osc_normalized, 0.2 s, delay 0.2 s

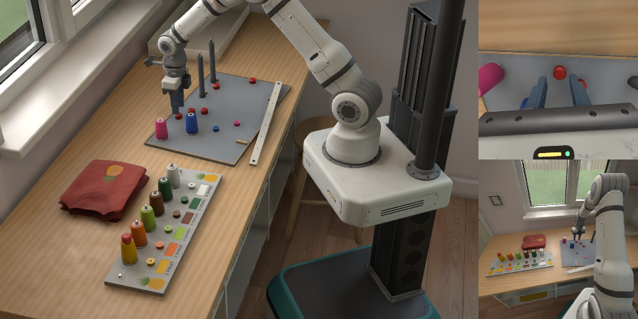R 454 -416 52, 0 0 -100, -57 -82 0, 35. Base. Camera 820 1350 1176, -24 -76 -60, -95 32 -2

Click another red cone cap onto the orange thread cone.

[-0.001, -0.004, -0.002, 0.000, 0.000, 0.000, 0.37, 0.000, 0.000, 0.000]
